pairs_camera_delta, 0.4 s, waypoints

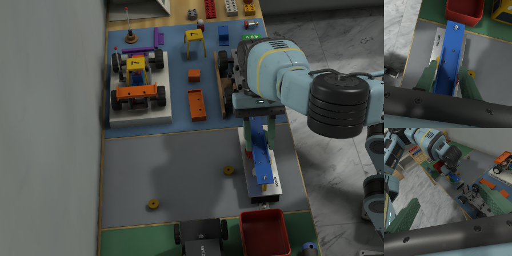R 275 -426 1319, -31 94 -16, -89 -23 39, 110. L 155 38 1303, 7 96 28, -100 8 -2, 41. Base. Camera 1887, -5 -65 -75

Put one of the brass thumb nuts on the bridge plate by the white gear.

R: position x=+0 y=+0 z=+0 | L: position x=+0 y=-5 z=-5 rotation rx=+0.1 ry=+0.0 rz=+0.0 grip=+6
